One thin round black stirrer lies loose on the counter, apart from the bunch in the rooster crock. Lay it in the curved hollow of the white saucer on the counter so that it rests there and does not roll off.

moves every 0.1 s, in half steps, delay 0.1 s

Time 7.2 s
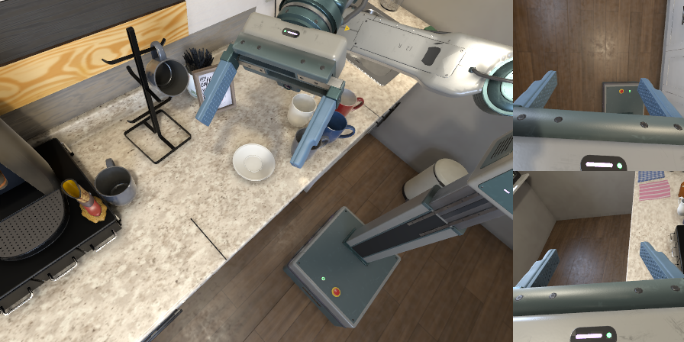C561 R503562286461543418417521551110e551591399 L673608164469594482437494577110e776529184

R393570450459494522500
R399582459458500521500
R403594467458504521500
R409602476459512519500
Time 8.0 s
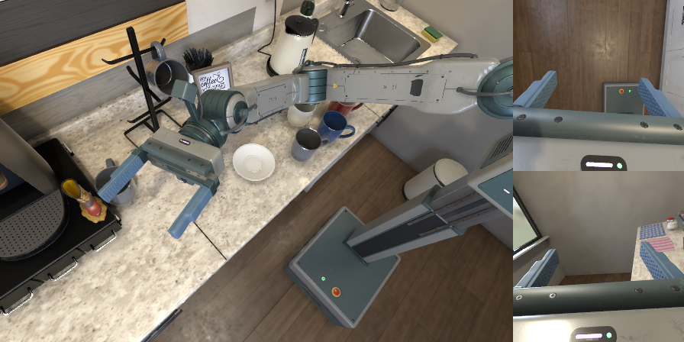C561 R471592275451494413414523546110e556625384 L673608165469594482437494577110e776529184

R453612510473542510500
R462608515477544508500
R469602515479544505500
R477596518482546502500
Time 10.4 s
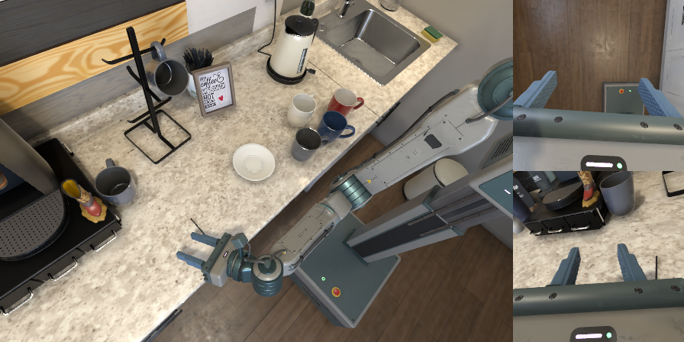C561 R482675284414534537547527584050e595667326 L674608164469594482437494577110e776529184

R579562507505530459500
R578558505505528459500
R575550505504524464500
R565538503505520469500
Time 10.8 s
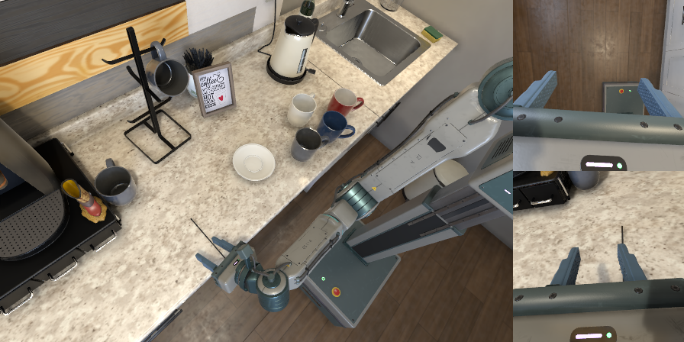C561 R494686285431551551564512576050e598667319 L674608164469594482437494577110e776529184

R552528503503516475500
R535516503503512482500
R519508501
R508502503
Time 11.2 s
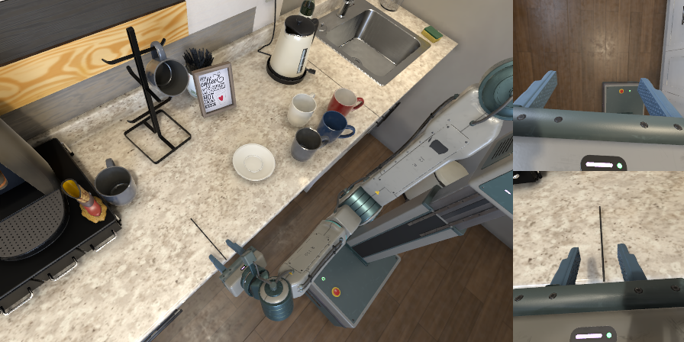C561 R503690285443558558571501570050e600667316 L674608164469594483437494577110e777529184

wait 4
R499498504
R500498507
hold
hold
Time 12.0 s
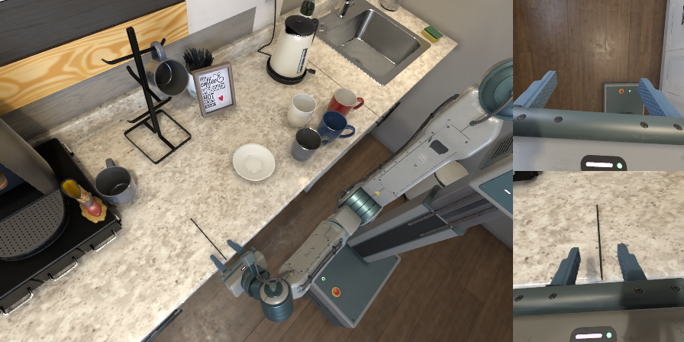C561 R503691285444559558572500569050e599666315 L674608164469594483437494577110e777529184

hold
hold
R491504513500500500478
R480512525
R466522537
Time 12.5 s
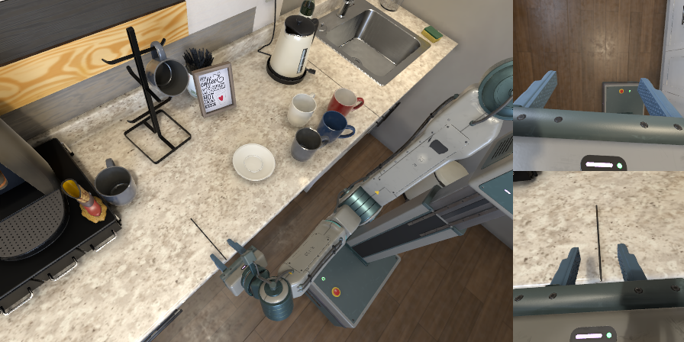C561 R503691286444559558572500569050e599667316 L674608164469594483437494577110e777529184

R459530547
R456534547
R460536545
R471534533
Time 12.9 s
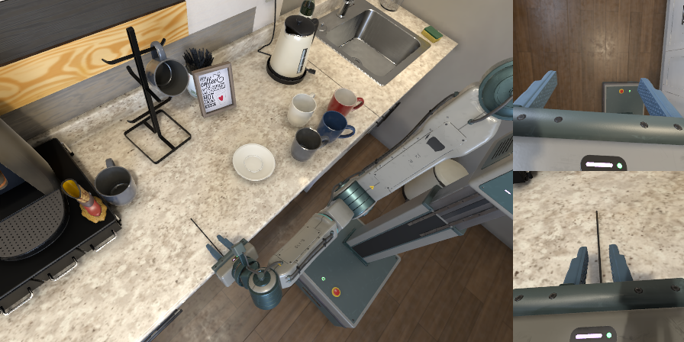C561 R497695292444558559572500569028e595666320 L674608164469594483437494577110e776529184

R482528524
R491520513
R497512508
hold
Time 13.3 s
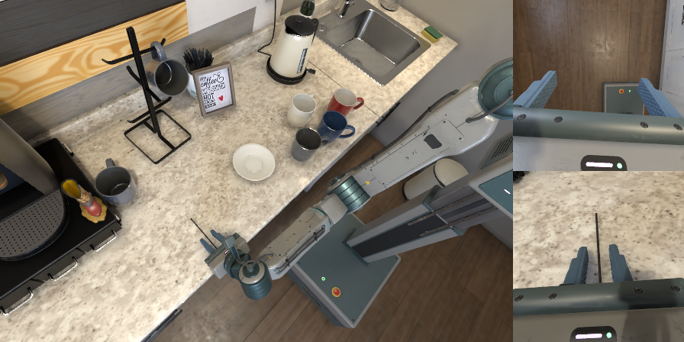C561 R493700296444559559572500569028e592665323 L674608164469594482437494577110e777529184

hold
hold
R500500503500500500472
hold
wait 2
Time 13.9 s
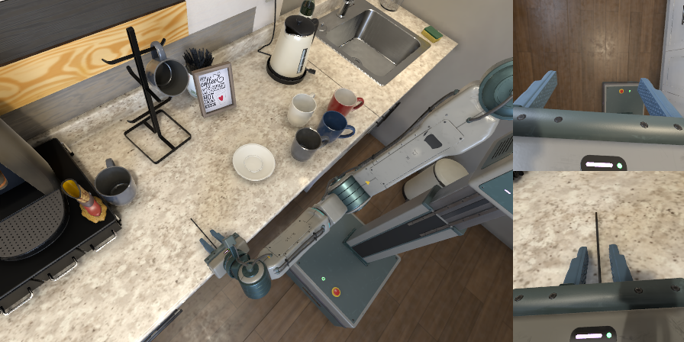C561 R492701297444558559572500569028e592665323 L674608164469594483437494577110e776529184

hold
hold
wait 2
R501482506
R503462510
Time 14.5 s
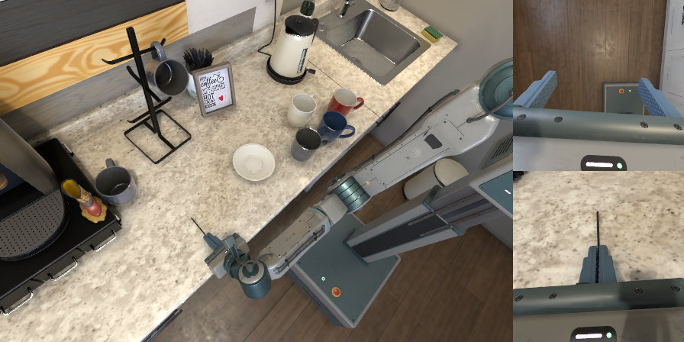C561 R493701296444558559572500569002e592665323 L674608164469594483437494577110e776529184

R511436523498498499500
R523424539
R540432564498496499500
R554450586498496499500
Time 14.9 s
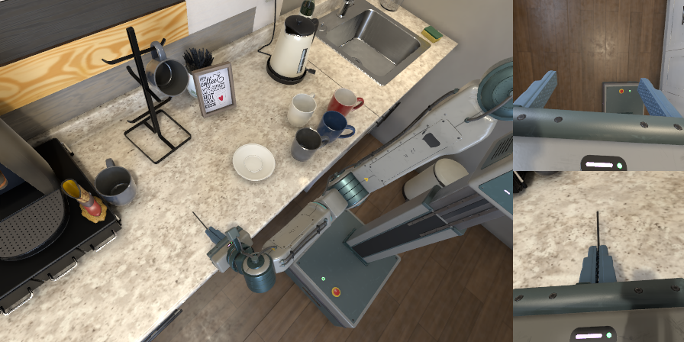C561 R495692300444559558571500570002e593666327 L674608164469594483437494577110e777529184

R567472602498496499500
R573486614498496499500
R575494618498496499500
R576498620500494497500
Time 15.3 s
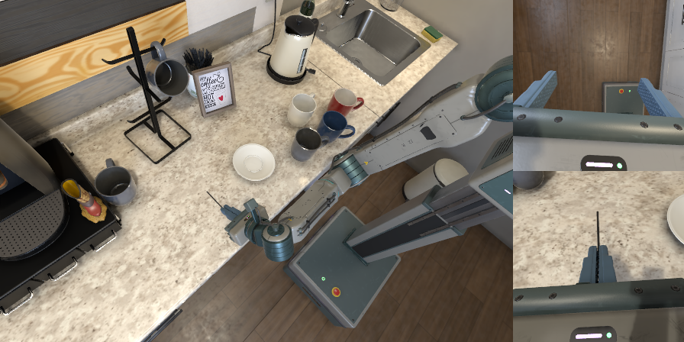C561 R505687316442560555569500572002e599670346 L674608164469594483437494577110e777529184

R576500620500494497500
R578500621498496496500
R578498621497496498500
R578498618497496498500
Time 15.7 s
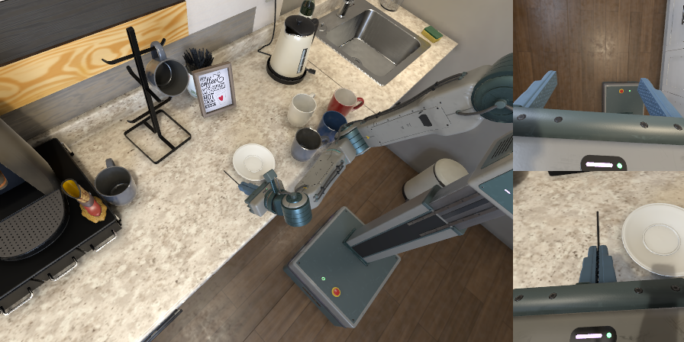C561 R517687336441561553567500574002e606667373 L674608164469594483437494577110e776529184

R572502609500496497500
R564508596500496497500
R549516575
R535522555498498499500
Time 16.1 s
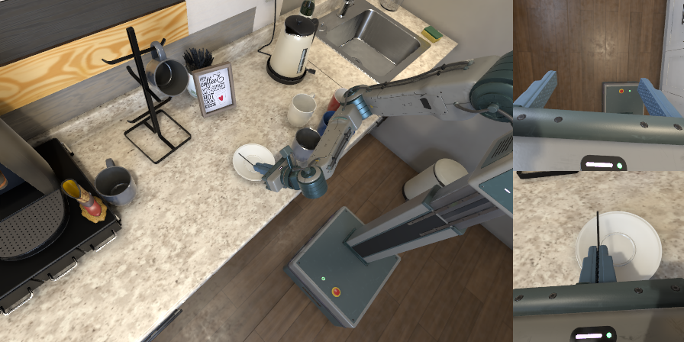C561 R529688353440562551565500576002e609654399 L674608165469594482437494577110e776528184

R519518531
hold
hold
hold
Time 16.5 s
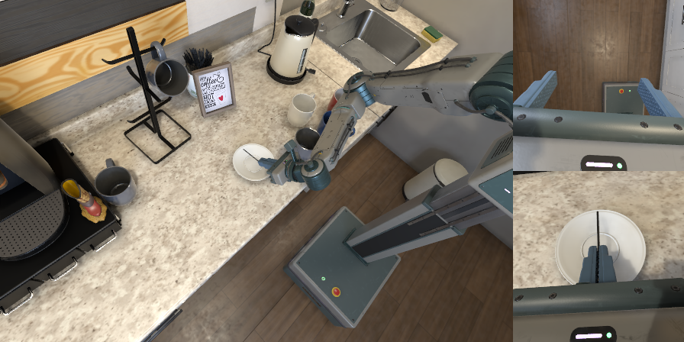C561 R532691358440563550564500577002e610647408 L674608164469594483437494577110e776528184

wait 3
R502498501
R503498500
hold
hold
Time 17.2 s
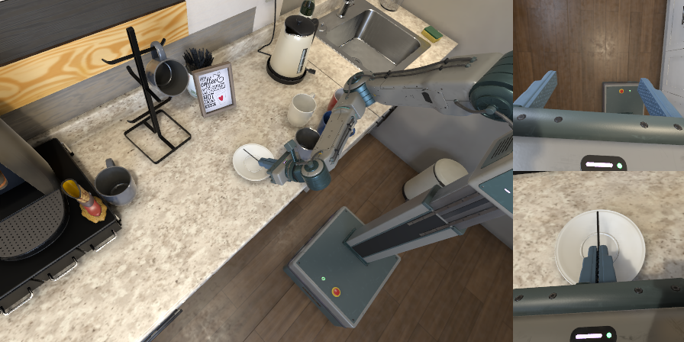C561 R532691358441563550564500576002e610647408 L674608164469594482437494577110e776528184

hold
hold
R500514503
R500530503
R500534503
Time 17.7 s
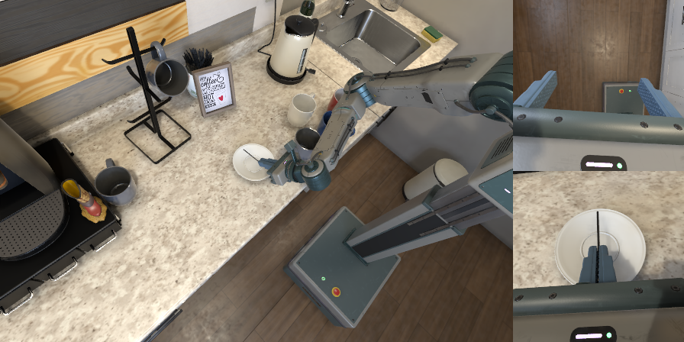C561 R532692358441563550564500576002e611647408 L674608164469594482437494577110e776528184

R500528500
hold
hold
R502502501
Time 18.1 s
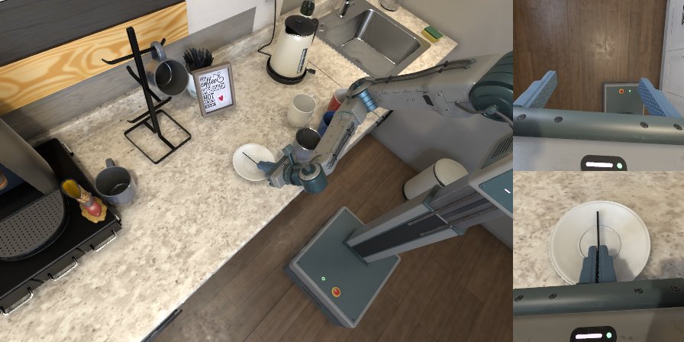C561 R532696358440563550564500576002e614650406 L674608164469594482437494577110e776528184

hold
hold
hold
R502498501500500500518
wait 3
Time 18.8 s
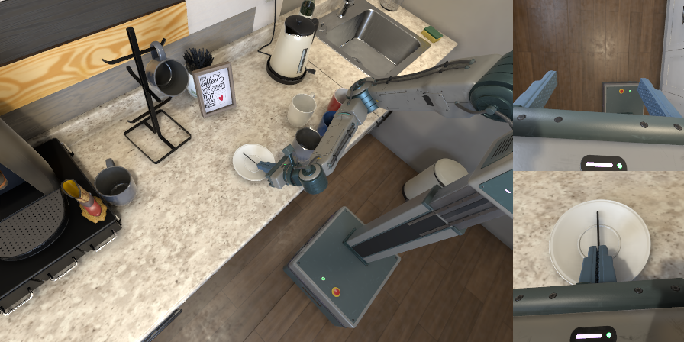C561 R532697358440563550564500577002e614651405 L674608164469594482437494577110e776528184

hold
hold
R502492501
R502478501
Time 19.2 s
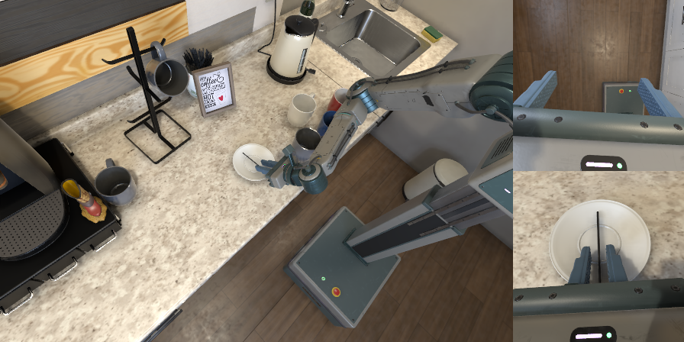C561 R532697358440563550564500577020e614651405 L674608164469594482437494577110e776528184

R508454496500500500526
R519430487
R532414476
R545410466
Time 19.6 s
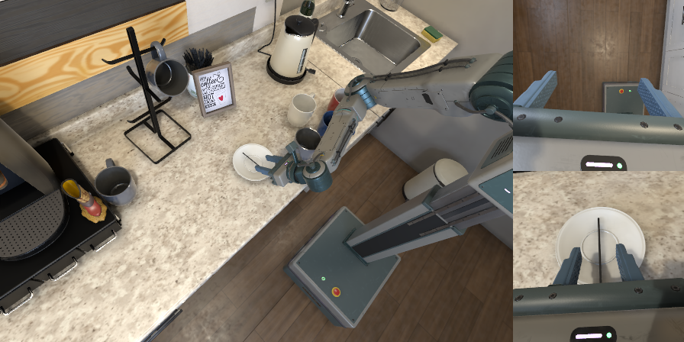C561 R533689357440563550564500577046e612649407 L674608164469594482437494577110e776528184

R548422461
R546438464
R534460473
R521478485
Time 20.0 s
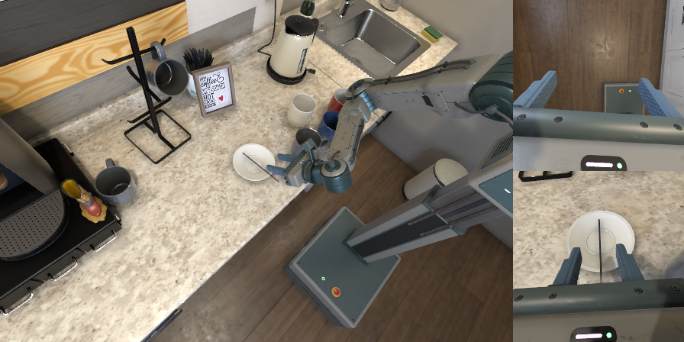C561 R541677351440563550564500577046e613651405 L674608164469594482437494577110e776528184

hold
hold
R500498503
hold
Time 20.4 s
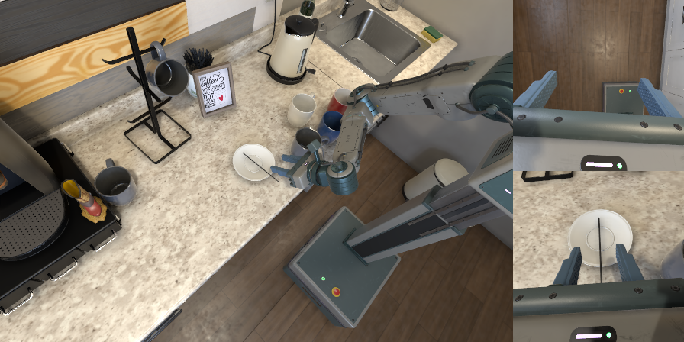C561 R542675349440563550564500577046e615654402 L674608164469594482437494577110e776528184

hold
hold
hold
hold
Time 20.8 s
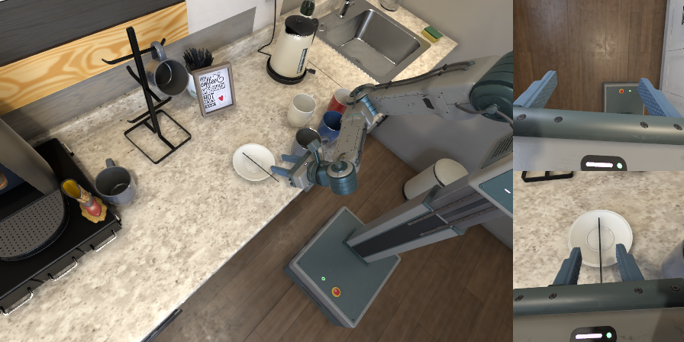C561 R542675349440563550564500577046e615654402 L674608164469594482437494577110e776528184

hold
hold
hold
hold
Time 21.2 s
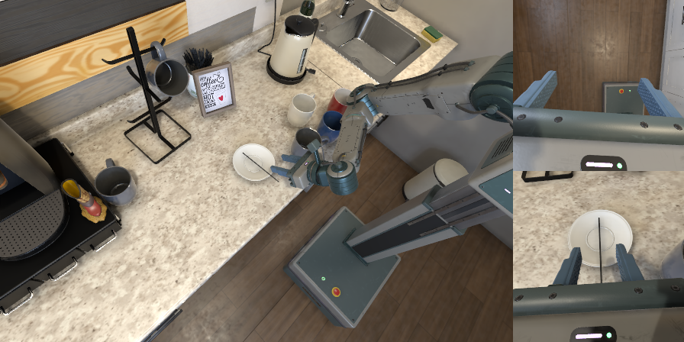C561 R542675349440563550564500577046e615654402 L674608164469594482437494577110e776528184

done
